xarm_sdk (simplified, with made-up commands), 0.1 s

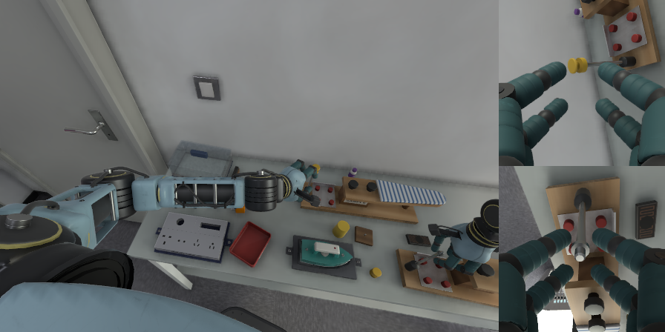R 483 -384 962, -2 -9 -100, 100 7 -2, 16, tips 18 -16 131, 19 16 131, -19 16 131, -19 -16 131. L 512 20 1055, 74 -36 -57, -59 7 -80, 25, tips 19 21 131, 19 -21 131, -19 -21 131, -19 21 131. Base. Head 23 52. Camera 123 28 1569, 57 24 -79, 39 -92 0
right.set_servo_cartesian([482.8, -384.0, 962.0, -178.7, 5.0, 94.1])
right.set_gripper_position(125)
right.move_thumb(18.0, -16.3, 131.0)
right.move_index(18.6, 16.3, 130.9)
right.move_middle(-18.6, 16.0, 131.3)
right.move_ring(-18.6, -15.9, 131.4)
left.set_servo_cartesian([511.7, 19.7, 1055.1, -125.3, -9.6, -109.5])
left.set_gripper_position(192)
left.move_thumb(18.6, 20.8, 131.3)
left.move_index(18.6, -20.6, 131.2)
left.move_middle(-18.6, -20.8, 131.0)
left.move_ring(-18.6, 20.9, 131.0)
base.move(0.0, 0.0, 0.0)
head.move(23.0, 51.7)

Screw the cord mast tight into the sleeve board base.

right.set_servo_cartesian([492.5, -380.1, 962.1, -179.2, 4.4, 129.0])
right.move_index(18.6, 16.2, 130.9)
right.move_middle(-18.6, 15.9, 131.4)
right.move_ring(-18.6, -15.9, 131.5)
left.set_servo_cartesian([511.8, 20.0, 1055.0, -125.3, -9.6, -109.6])
left.set_gripper_position(195)
left.move_thumb(18.9, 21.2, 131.4)
left.move_index(18.6, -20.5, 131.2)
left.move_middle(-18.6, -20.7, 131.0)
left.move_ring(-18.6, 21.2, 131.4)
